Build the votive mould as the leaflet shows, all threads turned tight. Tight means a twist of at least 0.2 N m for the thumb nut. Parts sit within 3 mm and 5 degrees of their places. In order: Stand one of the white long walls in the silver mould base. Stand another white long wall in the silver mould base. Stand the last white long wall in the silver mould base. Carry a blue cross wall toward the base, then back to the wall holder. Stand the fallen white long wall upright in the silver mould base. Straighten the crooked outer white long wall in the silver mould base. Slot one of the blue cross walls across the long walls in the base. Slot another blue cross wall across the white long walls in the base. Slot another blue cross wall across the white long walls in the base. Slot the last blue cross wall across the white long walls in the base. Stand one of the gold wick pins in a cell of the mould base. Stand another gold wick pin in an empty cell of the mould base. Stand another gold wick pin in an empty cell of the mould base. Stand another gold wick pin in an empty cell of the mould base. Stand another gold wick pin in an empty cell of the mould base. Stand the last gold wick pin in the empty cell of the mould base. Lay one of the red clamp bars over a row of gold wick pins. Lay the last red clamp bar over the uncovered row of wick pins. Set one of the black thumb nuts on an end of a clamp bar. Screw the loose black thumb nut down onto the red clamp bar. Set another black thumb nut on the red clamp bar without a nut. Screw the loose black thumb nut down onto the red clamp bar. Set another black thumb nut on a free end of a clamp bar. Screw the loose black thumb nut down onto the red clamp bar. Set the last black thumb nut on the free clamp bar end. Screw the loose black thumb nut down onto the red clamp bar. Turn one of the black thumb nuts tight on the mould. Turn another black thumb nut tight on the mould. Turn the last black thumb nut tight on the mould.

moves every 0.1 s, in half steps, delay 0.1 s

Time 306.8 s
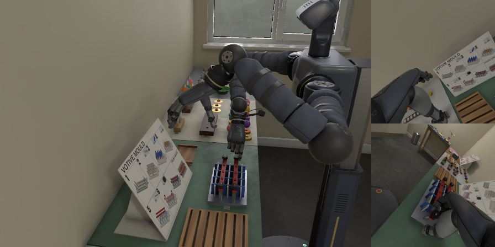C524 R555677564500600500483500401026t515519624i516577626m506544574r490540566l478539559e564593659 L504594465500600500598500482096t515512623i521394624m504394625r487393622l472396602e580584413

R484498533i499499500
R504496537i499498500
R521496530i500496500
R534498518i501493500
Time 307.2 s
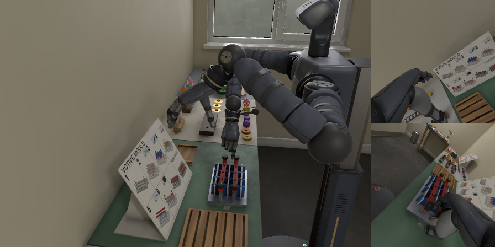C524 R552677570499600500482499402028t515519624i513581625m506544574r490540566l478539559e568589663 L504594465500600500598500482096t515512623i521394624m504394625r487393622l472396602e580584413

R544500498i502492500
R548502479i502493500
R531504462
R505504458i501505501e472522469
